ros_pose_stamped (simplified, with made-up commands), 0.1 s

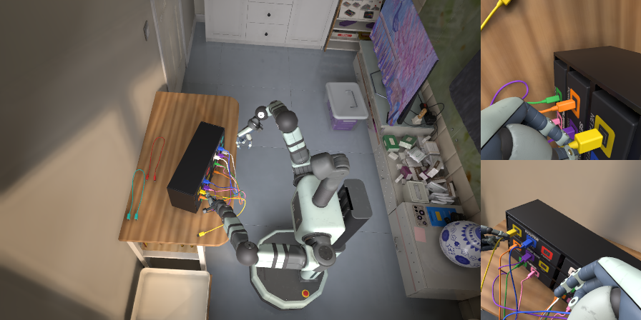R 343 -374 324, -9 51 -85, 97 -17 -20, 21, tips 13 16 104, 13 63 105, 5 37 62, -8 34 56. L 535 -189 177, 45 -89 0, -1 0 100, 0, tips 11 -34 104, 14 -43 105, 5 -37 53, -9 -35 48. Base. Camera 479 578 1658, -7 -55 -83, -100 5 5
right_pose: {position: {x: 0.3429, y: -0.3741, z: 0.3245}, orientation: {x: -0.752, y: -0.601, z: -0.131, w: 0.237}}
right_gripper: {position: 0.0213}
right_thumb: {thumb_x: 0.0125, thumb_y: 0.0159, thumb_z: 0.1044}
right_index: {index_x: 0.0127, index_y: 0.0628, index_z: 0.1053}
right_middle: {middle_x: 0.0055, middle_y: 0.0368, middle_z: 0.0619}
right_ring: {ring_x: -0.0081, ring_y: 0.0339, ring_z: 0.0555}
left_pose: {position: {x: 0.5345, y: -0.1892, z: 0.1772}, orientation: {x: 0.688, y: 0.159, z: 0.170, w: 0.688}}
left_gripper: {position: 0.0000}
left_thumb: {thumb_x: 0.0113, thumb_y: -0.0342, thumb_z: 0.1044}
left_index: {index_x: 0.0142, index_y: -0.0426, index_z: 0.1052}
left_middle: {middle_x: 0.0054, middle_y: -0.0372, middle_z: 0.0530}
left_ring: {ring_x: -0.0086, ring_y: -0.0349, ring_z: 0.0479}
base: {forward: 0.0000, left: 0.0000, turn_left: 0.000}

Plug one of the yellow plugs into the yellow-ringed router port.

right_pose: {position: {x: 0.3435, y: -0.3742, z: 0.3242}, orientation: {x: -0.752, y: -0.600, z: -0.131, w: 0.238}}
right_thumb: {thumb_x: 0.0126, thumb_y: 0.0160, thumb_z: 0.1044}
right_index: {index_x: 0.0125, index_y: 0.0633, index_z: 0.1053}
right_middle: {middle_x: 0.0055, middle_y: 0.0369, middle_z: 0.0615}
right_ring: {ring_x: -0.0080, ring_y: 0.0337, ring_z: 0.0552}
left_pose: {position: {x: 0.5419, y: -0.1907, z: 0.1787}, orientation: {x: 0.685, y: 0.159, z: 0.172, w: 0.690}}
left_gripper: {position: 0.0004}
left_thumb: {thumb_x: 0.0140, thumb_y: -0.0490, thumb_z: 0.0988}
left_index: {index_x: 0.0167, index_y: -0.0280, index_z: 0.0987}
left_middle: {middle_x: 0.0054, middle_y: -0.0375, middle_z: 0.0526}
left_ring: {ring_x: -0.0086, ring_y: -0.0355, ring_z: 0.0468}
base: {forward: 0.0000, left: -0.0001, turn_left: 0.000}
